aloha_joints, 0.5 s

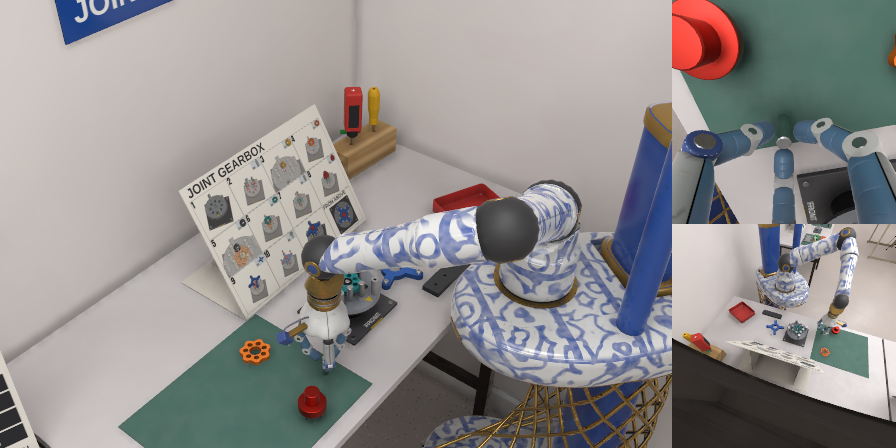R joints -55 58 -66 112 64 58 49, 486 47 47, 0 -2 -100, -3 -100 2, 20, tips 0 -18 146, 16 9 146, -16 9 147. Torso joints 580. Base. Camera 662 1025 1148, -16 -77 -62, -98 20 0
[-0.966, 1.021, -1.157, 1.954, 1.119, 1.017, 0.860, 0.14, 0.000, -0.018, 0.146, 0.016, 0.009, 0.146, -0.016, 0.009, 0.147, 0.580, 0.000, 0.000, 0.000]

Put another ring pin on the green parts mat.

[-0.979, 0.985, -1.189, 1.954, 1.074, 1.038, 0.853, 0.15, 0.000, -0.018, 0.146, 0.015, 0.009, 0.146, -0.014, 0.009, 0.147, 0.580, 0.000, 0.000, 0.000]
